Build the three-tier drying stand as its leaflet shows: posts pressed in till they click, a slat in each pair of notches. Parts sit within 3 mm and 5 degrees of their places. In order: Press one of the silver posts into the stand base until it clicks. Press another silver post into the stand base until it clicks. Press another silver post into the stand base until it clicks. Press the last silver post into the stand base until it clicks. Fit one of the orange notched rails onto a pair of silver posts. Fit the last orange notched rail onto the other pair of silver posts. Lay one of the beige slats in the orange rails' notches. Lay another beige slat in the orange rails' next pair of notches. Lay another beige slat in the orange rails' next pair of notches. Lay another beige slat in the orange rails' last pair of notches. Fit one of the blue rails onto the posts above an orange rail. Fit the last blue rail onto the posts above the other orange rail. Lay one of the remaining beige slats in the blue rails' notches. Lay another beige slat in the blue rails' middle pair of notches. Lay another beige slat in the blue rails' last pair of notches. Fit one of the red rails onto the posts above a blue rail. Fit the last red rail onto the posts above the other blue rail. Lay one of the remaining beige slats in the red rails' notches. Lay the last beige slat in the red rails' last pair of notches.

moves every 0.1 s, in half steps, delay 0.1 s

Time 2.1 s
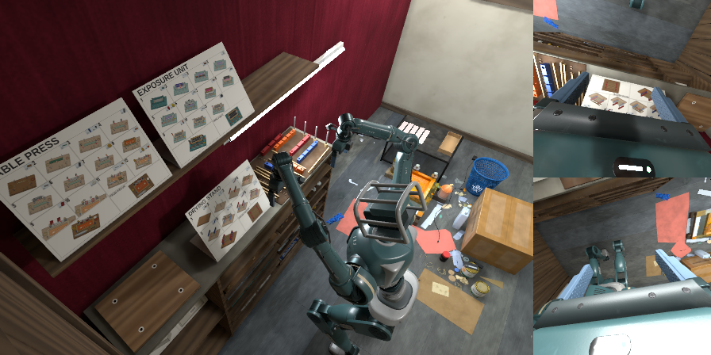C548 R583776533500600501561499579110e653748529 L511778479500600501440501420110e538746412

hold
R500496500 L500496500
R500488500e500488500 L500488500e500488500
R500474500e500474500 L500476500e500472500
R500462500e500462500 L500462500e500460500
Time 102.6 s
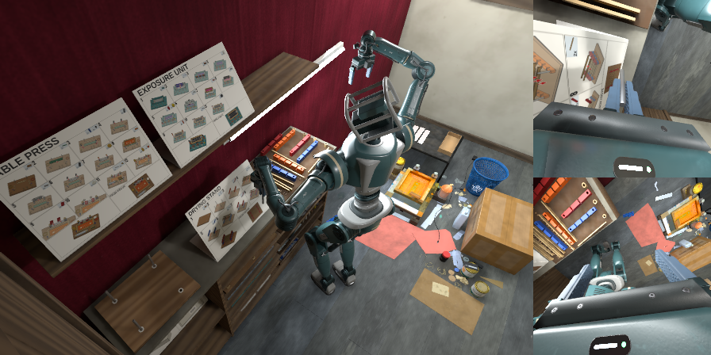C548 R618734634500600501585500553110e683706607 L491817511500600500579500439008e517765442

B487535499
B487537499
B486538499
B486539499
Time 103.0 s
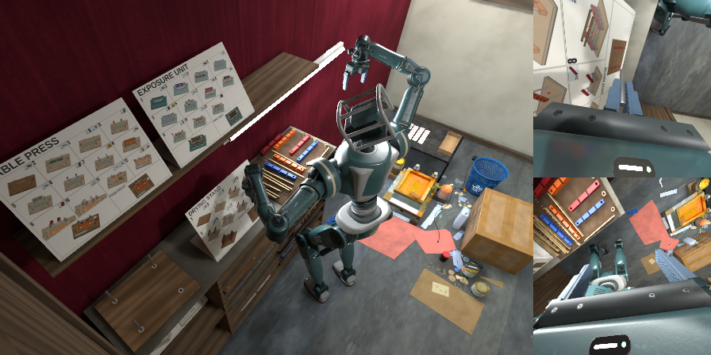C548 R609734622500600501585500552110e674706594 L481817499500600500579500439008e507765430

B486540500
B486540500
B485540499
B485540499
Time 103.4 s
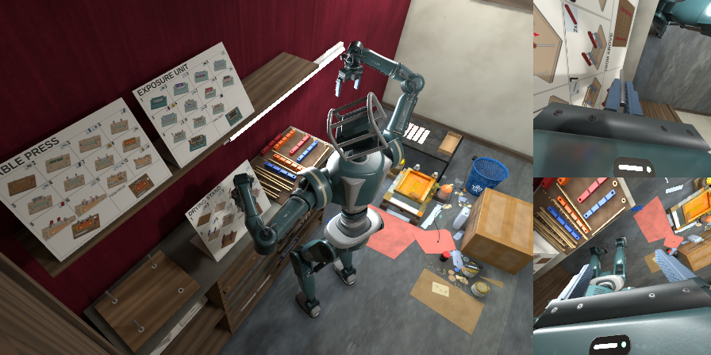C548 R598734608500600501585499552110e663706580 L470817485501600500579500439008e496765416

B485541499
B486540499
B486539499
B487538500
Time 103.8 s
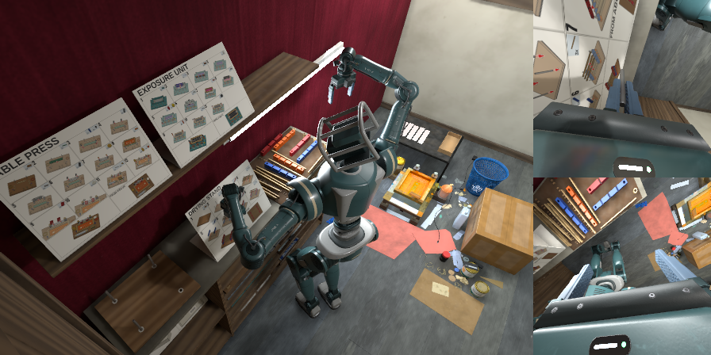C548 R587734593500600501585499552110e652706566 L459817471501600500579500438008e484765402

B487536500
B488535499
B488533499
B489531499
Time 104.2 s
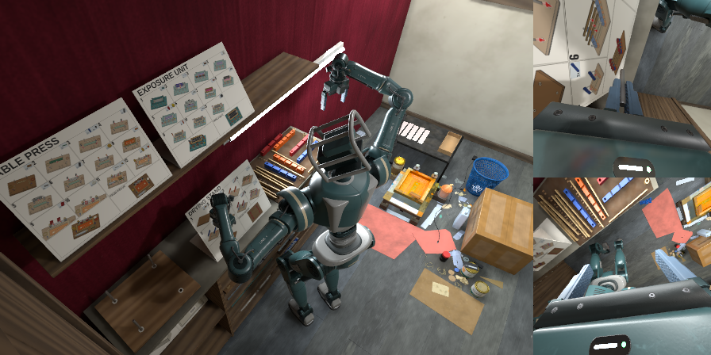C548 R577734581500600501585499552110e642706553 L449817459500600500579500438008e474765389

B489529500
B490527500
B491524500
B493521499
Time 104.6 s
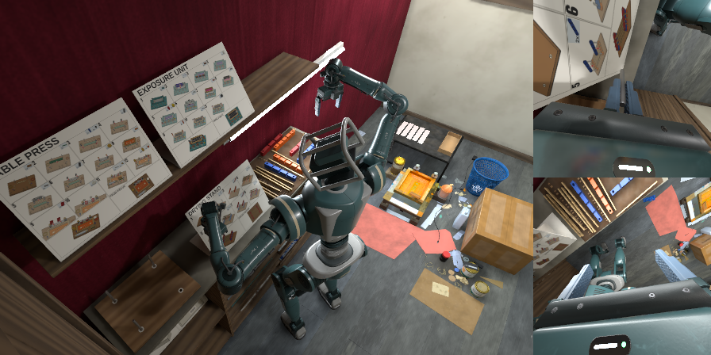C548 R569734570500600501585499552110e634706542 L441817449501600500579500438008e466765379

B494518499
B495515500
B495512500
B496509500
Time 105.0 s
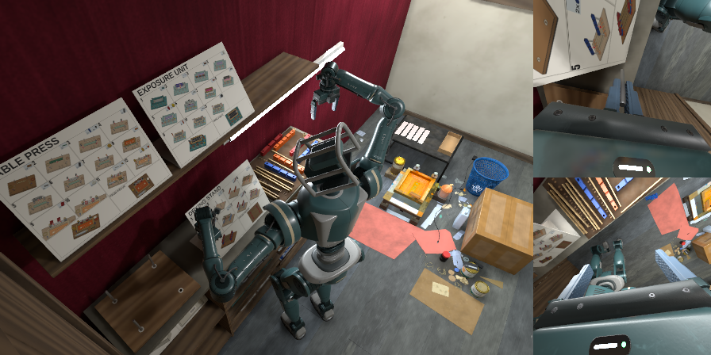C548 R564734564500600501586499552110e628706536 L436817443501600500578500438008e460765373

B498506500
hold
hold
hold
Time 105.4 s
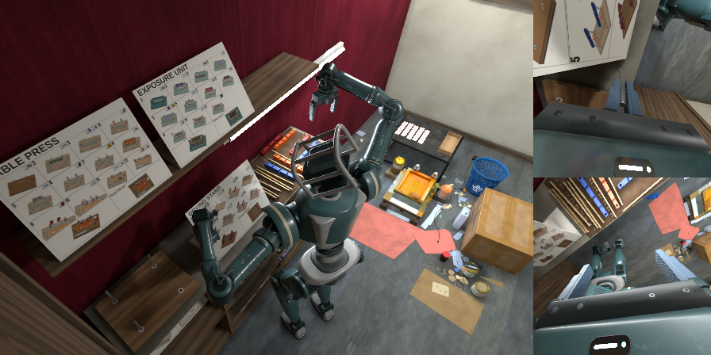C548 R563734563500600501586499552110e626706533 L434817441501600500578500438008e458765370

hold
hold
hold
hold
L492500490
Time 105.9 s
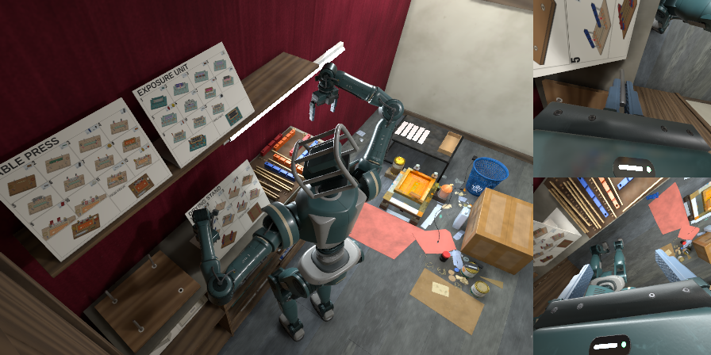C548 R563734563500600501586499552110e627706533 L435817441500600500578500438008e458765370

L478500476
L460502458
L446504442
L432510425e529502481
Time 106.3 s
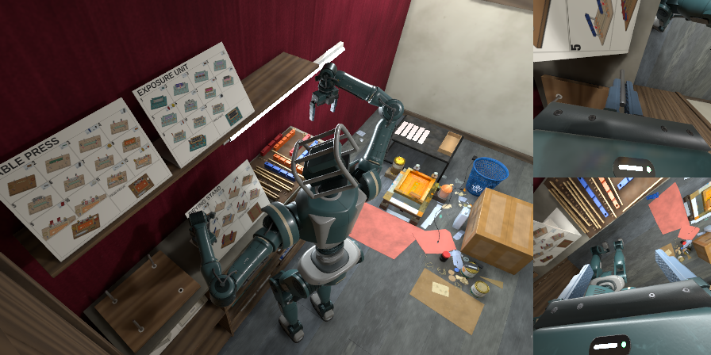C548 R563734563500600501586500552110e627706533 L430817437501600500578500438008e461765369

L422518415500498500500e527504482
L419528411e516502490
L422536415e505500497
L433536427e500500500
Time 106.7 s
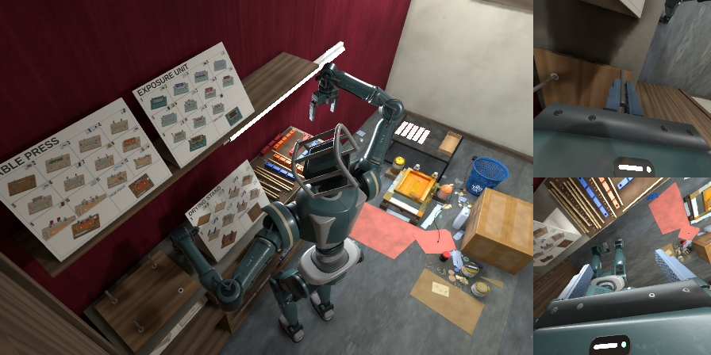C548 R563734563500600501586500552110e627706533 L415821419501600501579500439008e466765365

L446532442e495500503
L465528461e493506504
L479520478e495504503
L490510492
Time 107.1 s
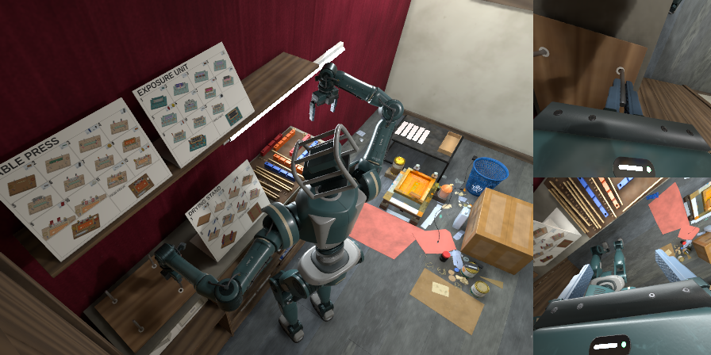C548 R563734563500600501586499552110e626706533 L403828406501600500579499439008e465766366

L498504498
hold
hold
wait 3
L500506502
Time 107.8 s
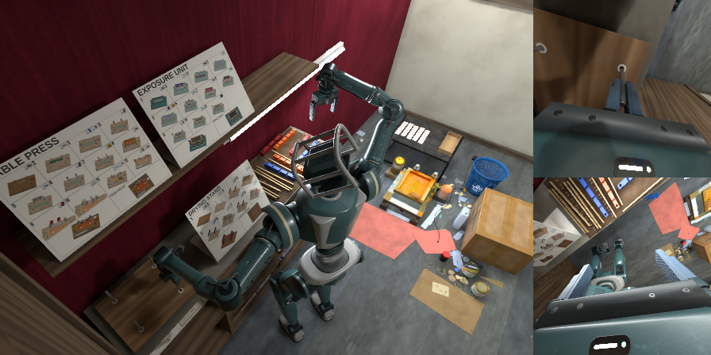C548 R563734563500600501586500552110e627706533 L402829405500600500579500439008e465766366

L500514502
L500516502
L500514500
L500512500
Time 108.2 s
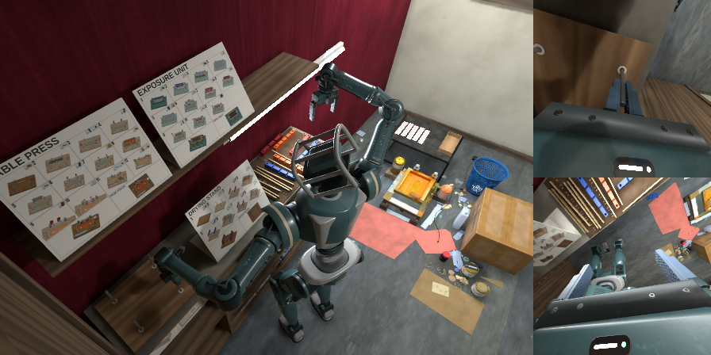C548 R563734563500600501586499552110e627706533 L402832406501600500579500439008e465766366

L500512500
hold
hold
hold
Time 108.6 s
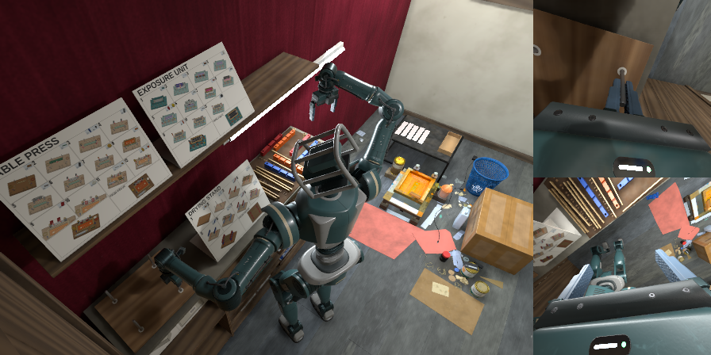C548 R563734563500600501586499552110e627706533 L402834406500600500579500439008e464766366

L500508500
L500516500
L500522500
L500522500
L500522500
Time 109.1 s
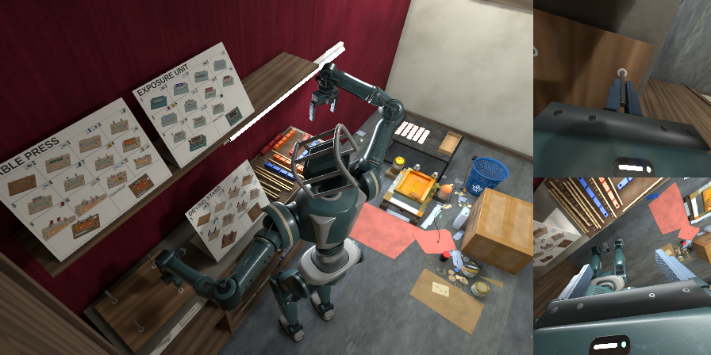C548 R563734563500600501586499552110e627706533 L402836406500600500579500439008e464766367

L500526500
L500528500
hold
hold
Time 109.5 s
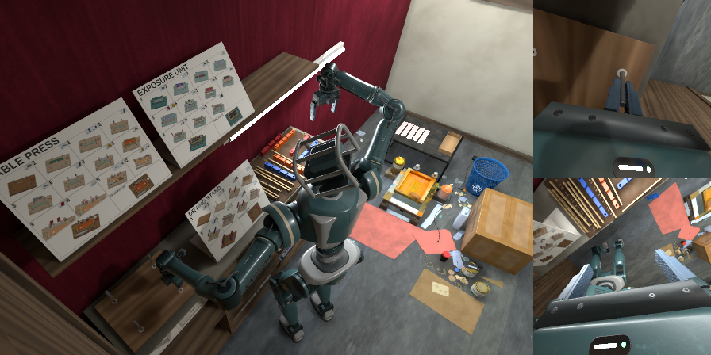C548 R564735563500600501586500552110e627706533 L402837405500600500579500439008e464766367

L500518500
L500510500
L502502500e503506497
L502494500
hold
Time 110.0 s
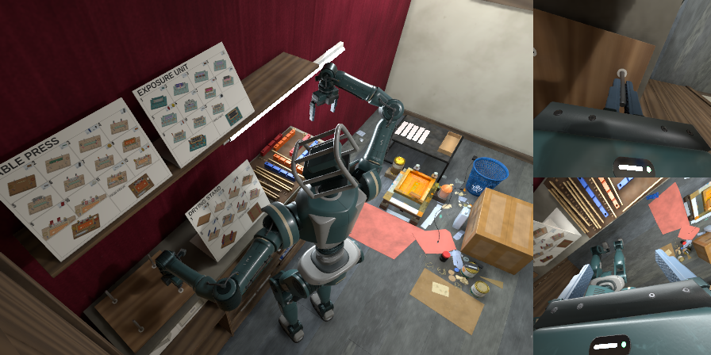C548 R563734563500600501586499552110e627706533 L402837405500600500579500439008e464766367

hold
hold
L500496500500500500519
L502500500
hold
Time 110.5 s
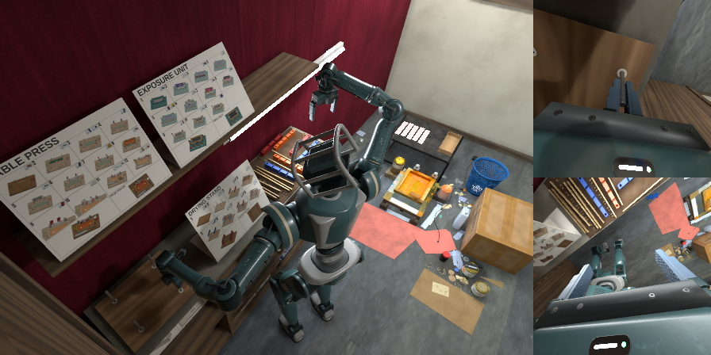C548 R563734563500600501586499552110e627706533 L402837405500600500579500439012e464767366

hold
hold
hold
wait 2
L498486500
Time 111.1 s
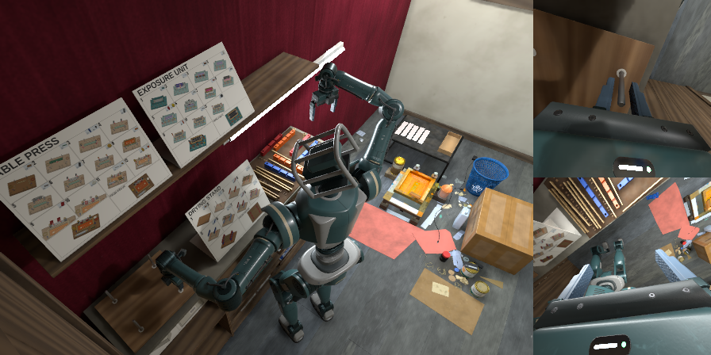C548 R563734563500600501586500552110e627706533 L403837405500600500579500439027e464766366

L500466502
L505444505
L511430514498500500505
L531436536498496498500e505498497
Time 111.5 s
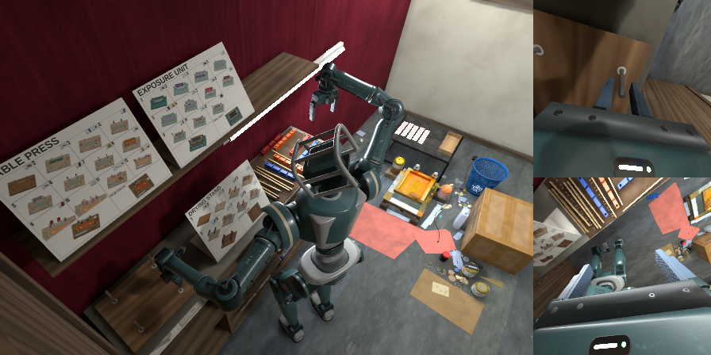C548 R563734563500600501586499552110e627706533 L403830406500600500579500439027e465765366

L553454562500492498507e500504500
L570474585500488500500e497502503
L579486597500488500500e487500507
L586492602500488500500e477500515
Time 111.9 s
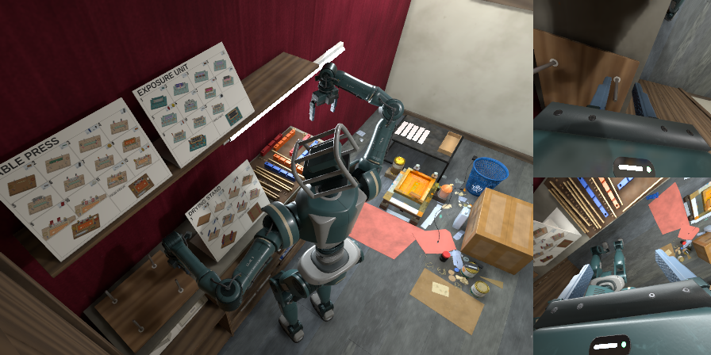C548 R563734563500600501586499552110e627706533 L412820418500600500582500443038e466765366

L585492604500490500500e462498525
L584494602500488498500e450504534
L585492604502488498500e439508546
L585494604502490500500
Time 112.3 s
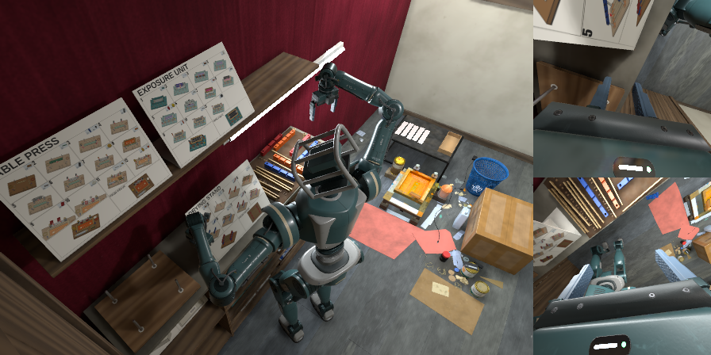C548 R563734563500600501586499552110e626706533 L430818439500600499587500450038e458765371

L585496604500490500500
L585498604500490500500
L580500601502490500500
L571500591502492500500
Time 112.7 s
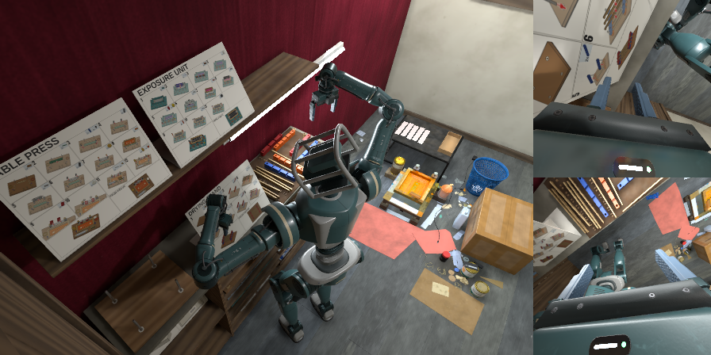C548 R563734563500600501586499552110e627706533 L448817461500600499590500456038e442766387

L558500577502494498500
L541500556502496498500
L526500535
L514500515500498500500
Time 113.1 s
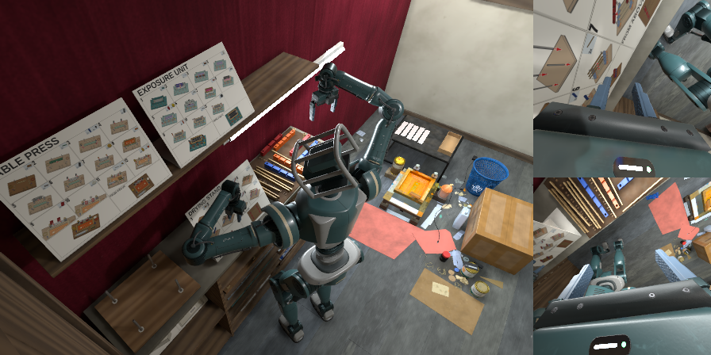C548 R563734563500600501586499552110e627706533 L460817478500600500592499461038e431769409

hold
hold
hold
B501498500
B502494500
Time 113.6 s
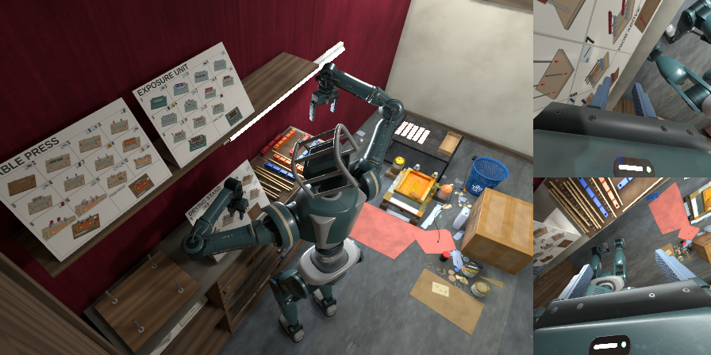C548 R563734563500600501586499552110e627706533 L462817480500600500592499461038e430769413

L500500502 B504488501
B506481501
B509475501
B510470501
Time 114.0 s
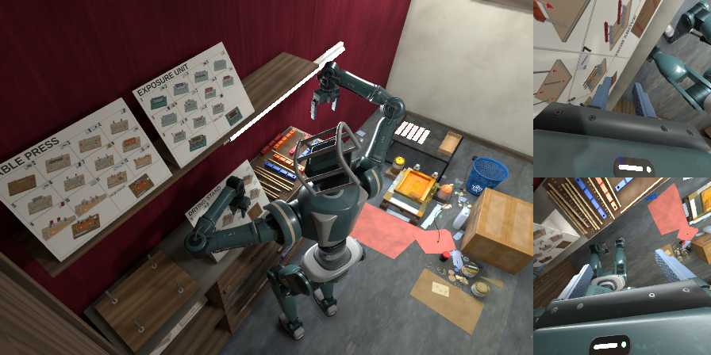C548 R566734566500600501585499552110e630706537 L465817483501600500592499462038e433769416

B512467502
B512465502
B512464502
B512465501
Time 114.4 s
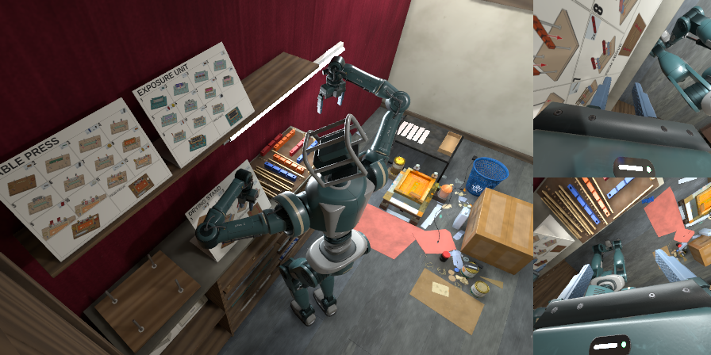C548 R574734578500600501585499552110e638706549 L474817494501600500592499462038e443769427

B511468501
B510471501
B508475501
B507481501
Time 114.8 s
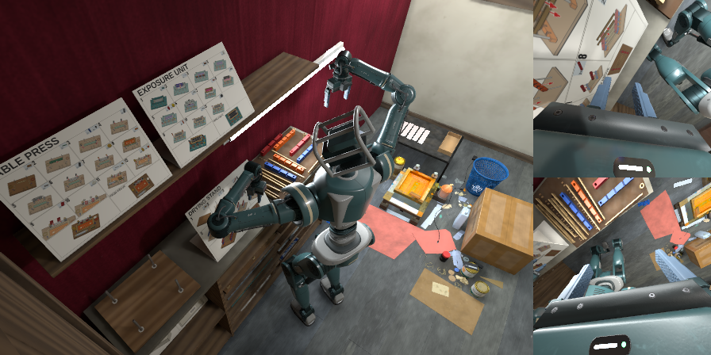C548 R583734589500600501585500553110e647706560 L483817505500600500593499462038e452769438

B504488501
B502495501
hold
hold
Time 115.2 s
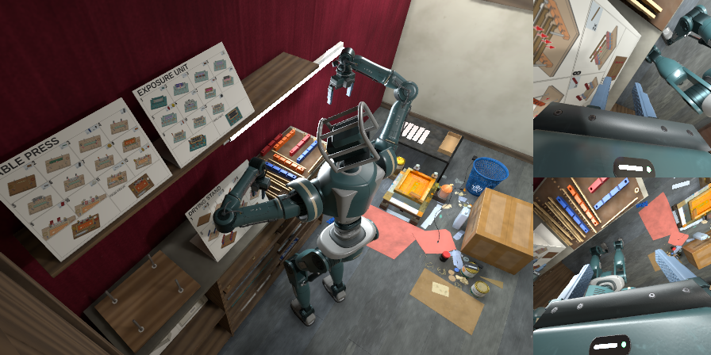C548 R587735594500600500585500553110e651706565 L487817510500600500593499462038e456769442

hold
hold
hold
hold
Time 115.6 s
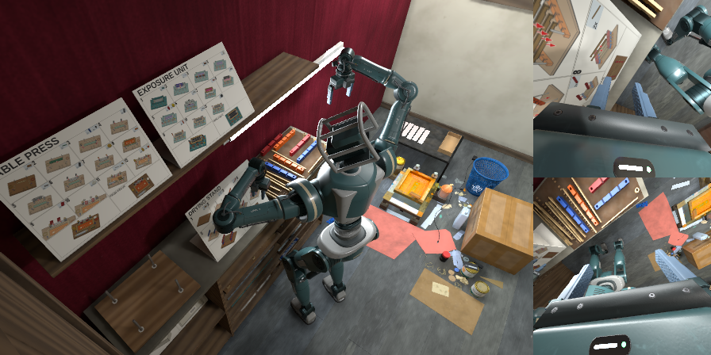C548 R587734594500600501585500553110e651706565 L487817510500600500593499462038e456769442

L511500514500496500500
L523500530500488500500
L542500555500480500500
L557500576500472500500
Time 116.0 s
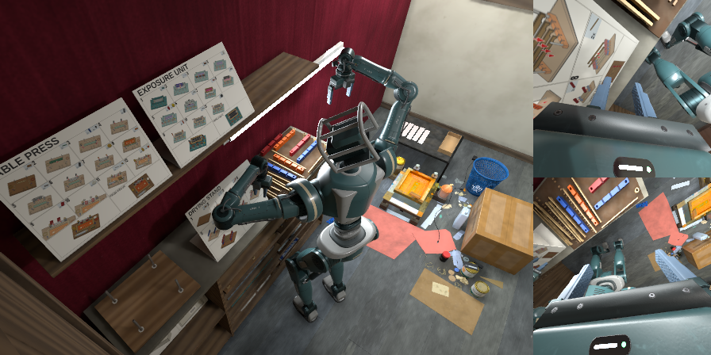C548 R587734594500600501585499553110e651706565 L490817514500600500595499468038e455769447

L569500598500462500500
L574500609500454500500
L574502617500452502500e528498654
L567504623502452502500
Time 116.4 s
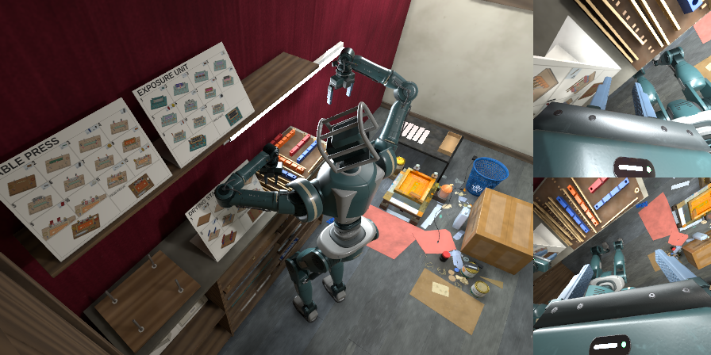C548 R587734594500600501585499553110e651706565 L505817535501600499600499496038e454772476

L555510627502450500500
L548520631502446500500
L545532629502444500500
L543542628502444500500
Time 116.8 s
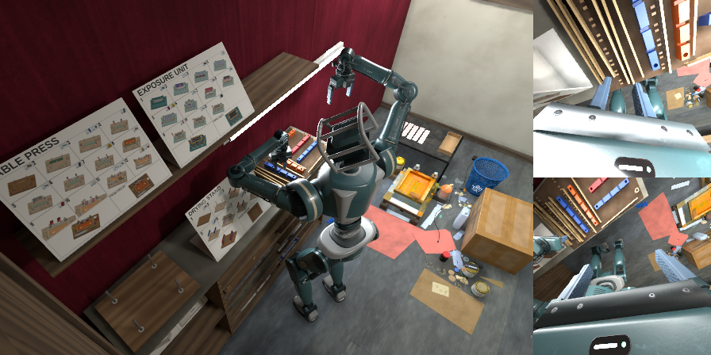C548 R587734594500600501585499553110e651706565 L516820562500600499594500533038e465772504

L543544626502444500500
L540540624502444500500
L535532607502448502500
L526522585502456502500
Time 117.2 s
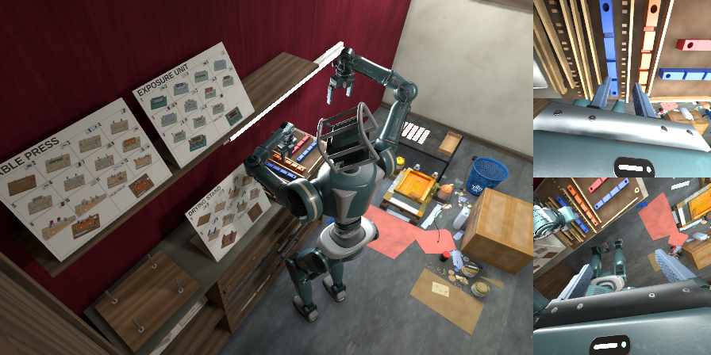C548 R587734594500600501585499553110e651706565 L525828588501600499574500567038e483775523

L517516560502474500500
L508514539502488500500
L502508518
L499502506
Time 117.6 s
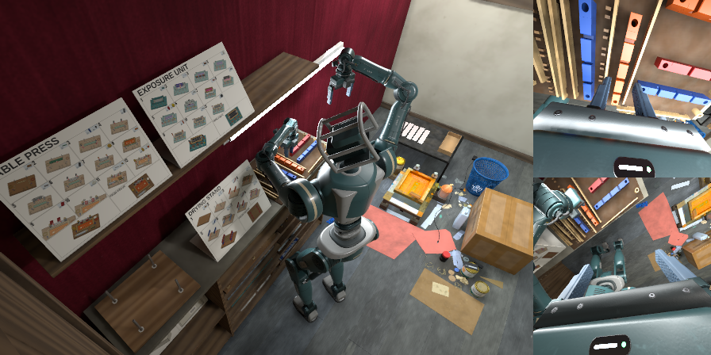C548 R587734594500600501585499553110e651706565 L529832599500600499561501579038e496776531

hold
hold
hold
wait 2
L500514498
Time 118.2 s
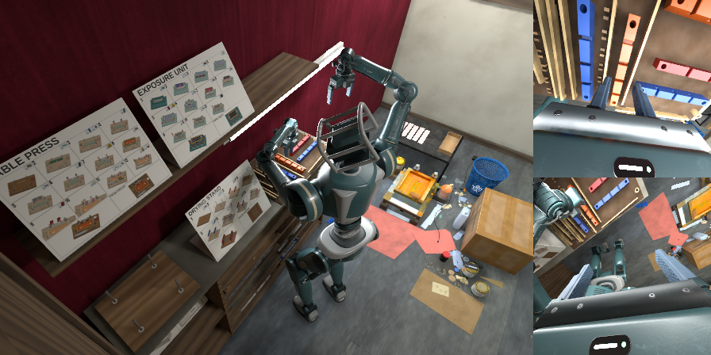C548 R587734594500600501585499553110e651706565 L529832599500600500561500579038e497776532

L500530498
L500548498500500502500
L500558498
L502558498
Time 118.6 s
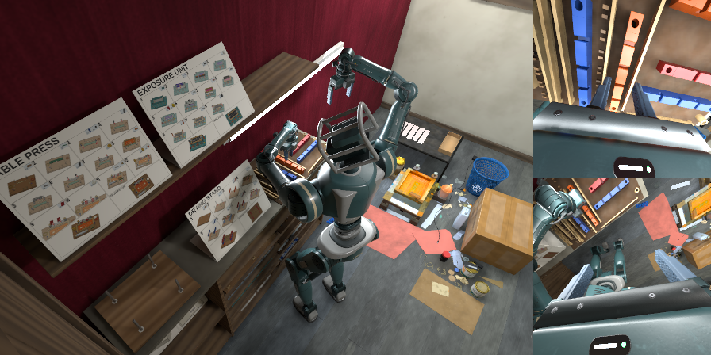C548 R587734594500600501585499553110e651706565 L528839599499600500561501579038e497779531

L500546500
L500532500
L500520500
L500510500
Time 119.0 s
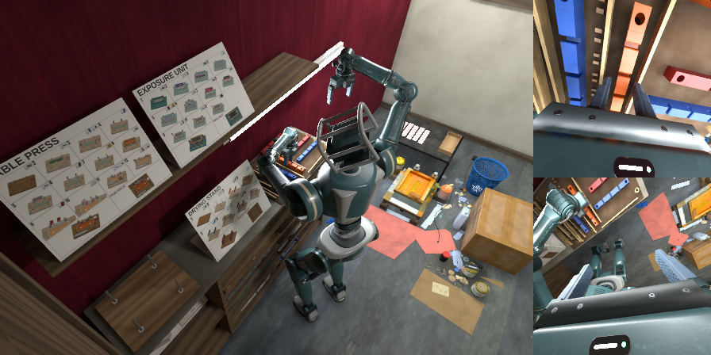C548 R587734594500600501585499553110e651706565 L529848599499600500562501579038e498784531

hold
hold
L500500500502500500462
hold
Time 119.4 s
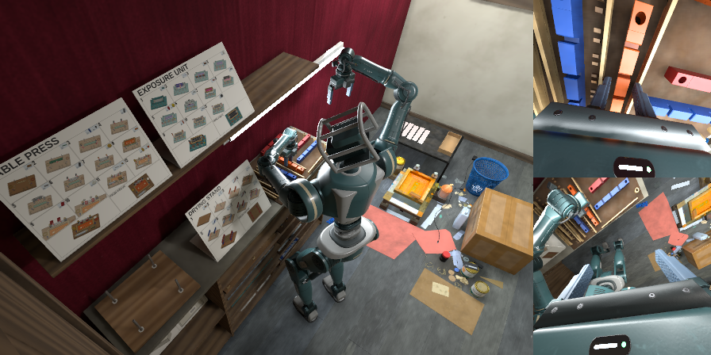C548 R587734594500600501585499553110e651706565 L529849599499600500562501579037e498785531

L500500500500500500500
hold
hold
hold
hold
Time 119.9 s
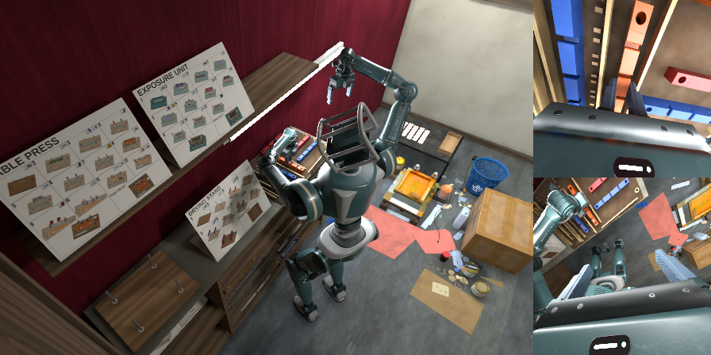C548 R587734594500600501585499553110e651706565 L529849599499600500562500579019e498785531

hold
L500482500
L500462498
L495444487
L492436473
